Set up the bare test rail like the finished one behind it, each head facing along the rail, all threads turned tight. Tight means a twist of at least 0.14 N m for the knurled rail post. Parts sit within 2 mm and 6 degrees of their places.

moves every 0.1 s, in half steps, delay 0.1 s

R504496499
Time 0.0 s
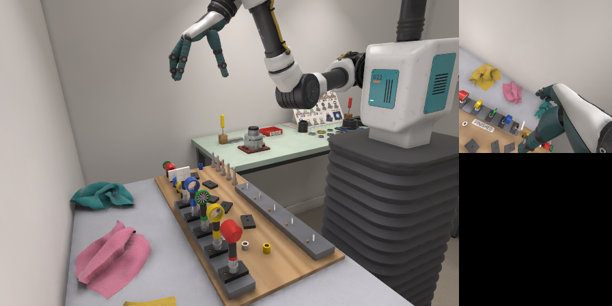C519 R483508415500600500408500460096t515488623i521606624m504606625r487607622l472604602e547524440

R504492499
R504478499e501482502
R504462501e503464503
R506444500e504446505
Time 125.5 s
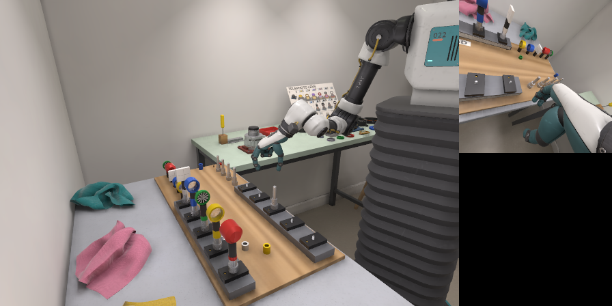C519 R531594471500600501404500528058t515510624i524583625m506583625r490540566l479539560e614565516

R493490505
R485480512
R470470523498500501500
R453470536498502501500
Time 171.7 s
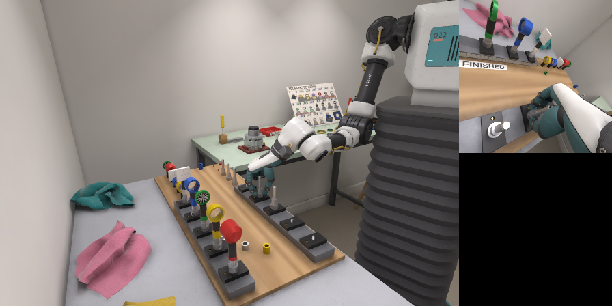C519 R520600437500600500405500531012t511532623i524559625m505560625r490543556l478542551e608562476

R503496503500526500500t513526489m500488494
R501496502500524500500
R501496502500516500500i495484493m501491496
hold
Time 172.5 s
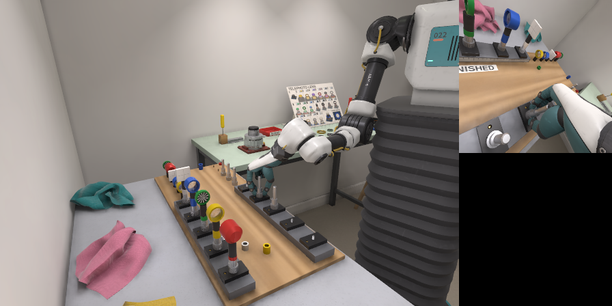C519 R520600438500600500412500547011t513532623i523561625m506557624r490543556l478542551e607561473

Rt499500500i501500500m500501500
Rt500498500i500502500m500503500
R501496497t500496500i499504500m500505500
Rt502495500i499506500m500508501r500499502l500499501
Rt503495500m500508501r500500504l501497503
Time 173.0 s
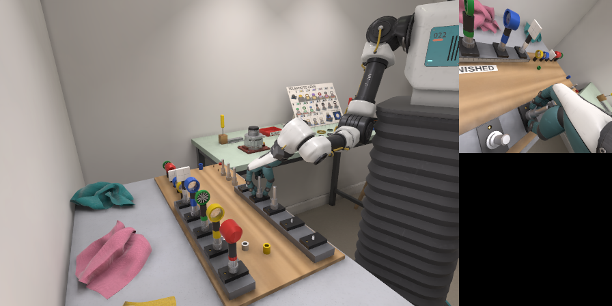C519 R520600438500600500412500547017t512529624i524563625m506559624r490543556l478542551e607561473

Rt502498501i500503500m500505501r500499504l500499504
Rr500498507l500499503
Rr500498505l500501504
Rr500500503l501499505
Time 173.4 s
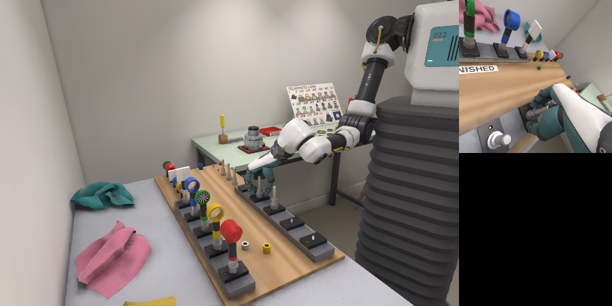C519 R520600437500600500412500547027t515525625i523568626m506567625r490541562l478540555e607561473

Rr500500502
hold
hold
R503496501500482500500r500499501
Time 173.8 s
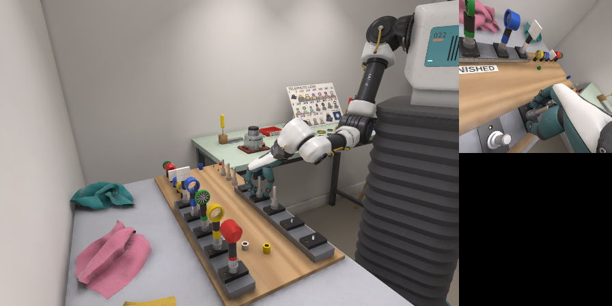C519 R520600437500600500412500547026t515526625i523568626m506567625r490541565l479539559e607561473

R503496501500466500500
R503496503501466502500
R503496501501472502500
R502496499500464500500
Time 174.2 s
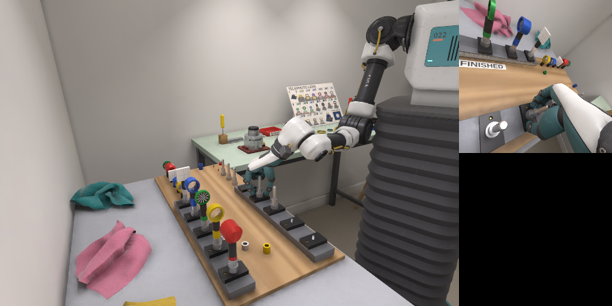C519 R520600438500600500405500530026t515526625i523568626m506567625r490540566l479539559e608563477

R502496499500454500500
R502496499498464501500
hold
hold
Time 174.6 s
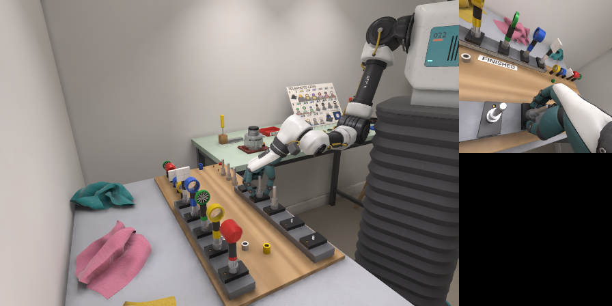C519 R520600437500600500400500506026t515526625i523568626m506567625r490540566l479539559e609564482

hold
hold
R501498497t500506500i500495500m500496501
R501498496
Rt500506500i500495500m500495500
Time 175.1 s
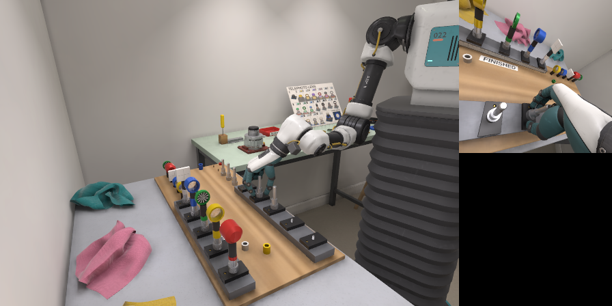C519 R520600437500600500400500506025t515527625i523567626m506566625r490540566l479539559e609564483

Rt500501500i500494500m500494500
Ri500494500m500494500
Rt501503499i500499499m500499499
Rt502515496i499495498m500496497r500500499l500500499
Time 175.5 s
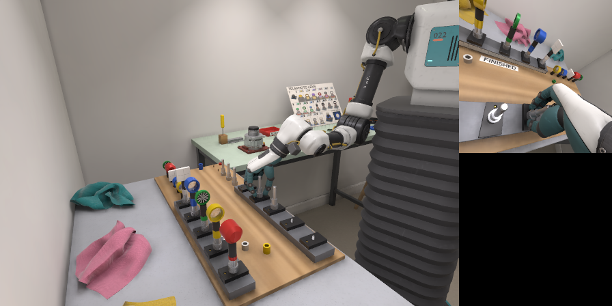C519 R520600437500600500400500506017t514529625i524562626m506561626r490540566l479539559e609564482

Rt503526491i498491496m499491495r500500497l500500497
Rt504533487i498486495m499487494l501500497
Rm499487494r500500497
R500496500500508500500t504530488i498485495r500500497l501501497
R500496500500520500500m500487494
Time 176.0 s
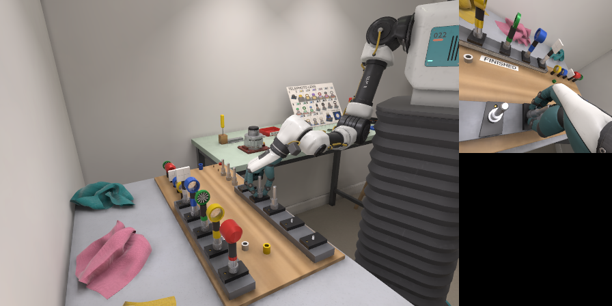C519 R520600437500600500400500506013t514532624i524560625m505560625r490540563l479539557e609564482

R500496500500528500500r500500497
R502496499501530502500t505530487i496486494r500500497l500500498
R502496499501522502500t505526490i497489496m500489495l500500498
Rt506529488i496487495m500487494r500501498l500500498
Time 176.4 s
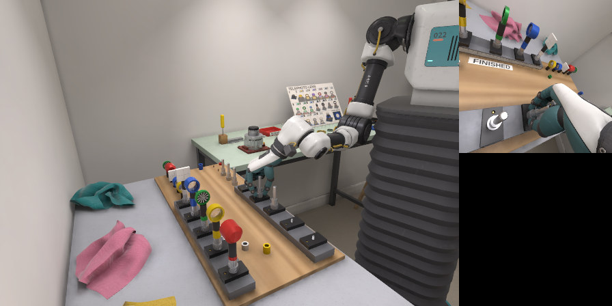C519 R520600437500600500402500519012t513532624i525559625m506560625r490540560l479540554e609563479

Rt507529488r500501498l500501498
hold
Rt507530487i497486494r499501499
R502496499502506499500
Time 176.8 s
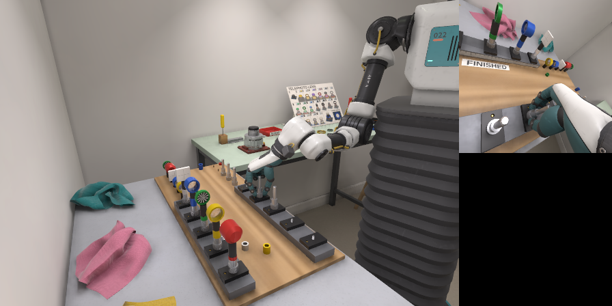C519 R520600437499600500404499526013t513532624i524560625m507560625r490541557l479541551e609563478

R502496499500518500500
R500496500500528500500t508530487m498486493r500502499l500501500
R501496502500534500500
R503496501500534500500
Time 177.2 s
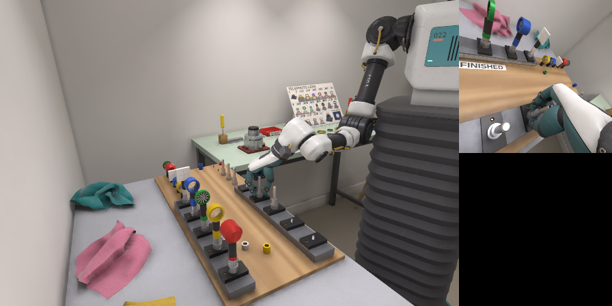C519 R520600437499600500407500536012t511533624i523560625m507560625r490542556l478541551e608562475

R503496503500534500500t512530487i498487495
R501496504500534500500
R501496504500534500500
R503494503500528500500t515529488m500485493
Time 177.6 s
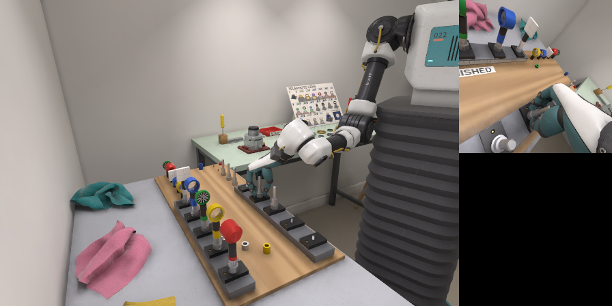C519 R520600437500600500417500556011t509533624i524558625m506560625r490543556l478542551e606560470

hold
hold
Rt517529488i496487495
hold
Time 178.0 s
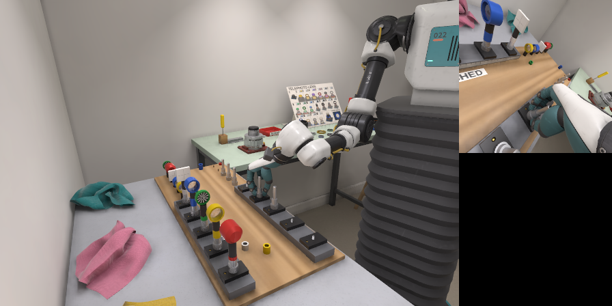C519 R520600437500600500424500565011t508534624i525558625m507560625r490543556l478542551e604558468

R501496502t514523492i497490496m499488495
Rt504508498i499496498m500496498
Rt499499500i500501500m500501500
Rt500497500i500503500m500503500
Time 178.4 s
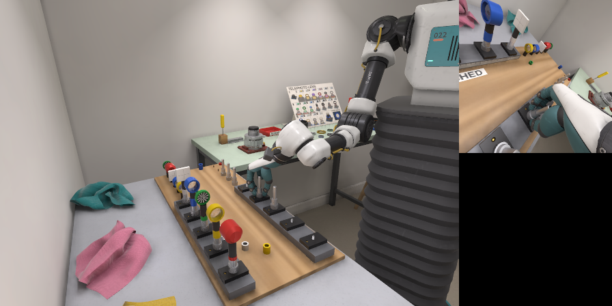C519 R520600437500600500424500565011t509533624i525559625m507560625r490543556l478542551e604558468

Rt500496500i500505500m500505500
Rt504494500i500508500m500507500r500498504l501498502
Rt507495500i499506500m500505500r500499503l501497503
R504496499t506497500i499503501m500502500r500498507l500499504
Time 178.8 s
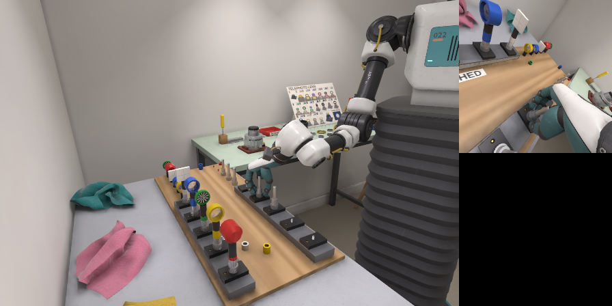C519 R520600437500600500425500566024t510527624i525566625m507567625r490542558l479541552e604558468

Rt503500500l500499503
Rt501501500r500500504
Rr500500502l500500502
Rr500500502l500500502
hold
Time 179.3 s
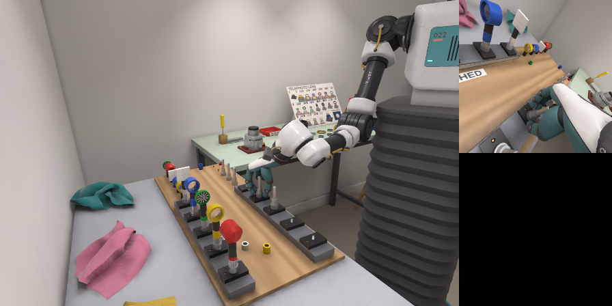C519 R520600437500600500425500566026t514526624i524567626m507567625r490541563l478539556e604558468

Rr500500502l501500502
R503492501t501488500i500512500m500512500
R503482501t501484500i500516500m500516500l501500502
R503464501
R502444499t500493500l500500501
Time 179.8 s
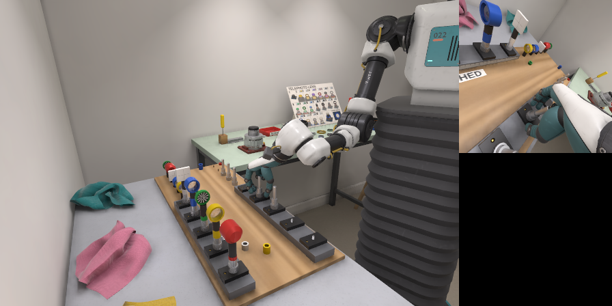C519 R520599437500600500425500566044t515518624i524576626m507577625r490541566l479539559e604558468

R502428499
R503424501
R499434509
R491452522502498499500
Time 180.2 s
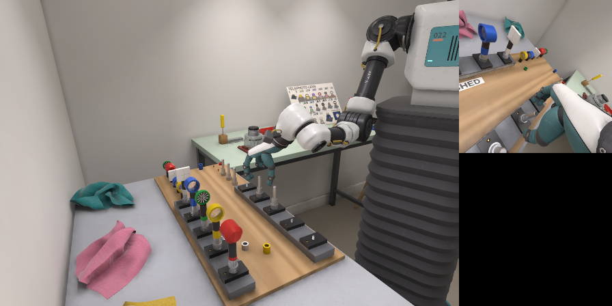C519 R520587437500600500425500566057t515510624i524583626m507583625r490541566l479539560e602557467

R481472543502494499500
R471484563500490500500
R460492586500488500500
R451494602500486500500
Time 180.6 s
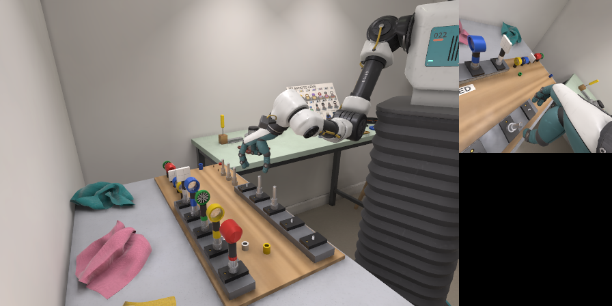C519 R516581445500600500422500563057t515510624i524583626m507583625r490541566l479539560e598557472

R447496614500484500500
R444494617500482500500
R443496620501482502500
R444500617501484502500
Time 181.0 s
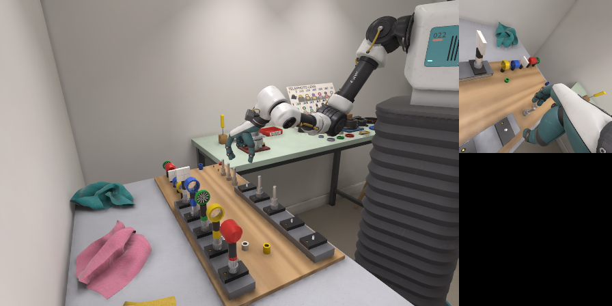C519 R505580466500600500416500554057t515510624i524583626m507583625r490541566l479539560e590557496

R449512609500486500500
R454524599500486500500
R465532576500488500500
R475530555501492502500
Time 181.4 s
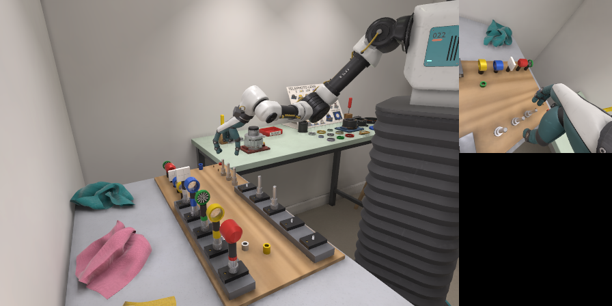C519 R494583488500600500410500545057t515510624i524583626m507583625r490541566l479539560e584549520

R484520533499496503500
R493512517
R498504507500498500500
hold
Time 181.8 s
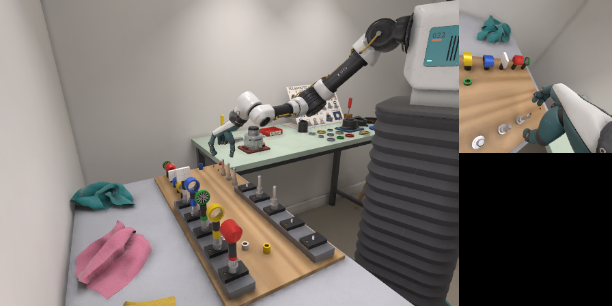C519 R490588497500600500409500541057t515510624i524583626m507583625r490541566l479539560e584545528

hold
R500496500
hold
R502496499
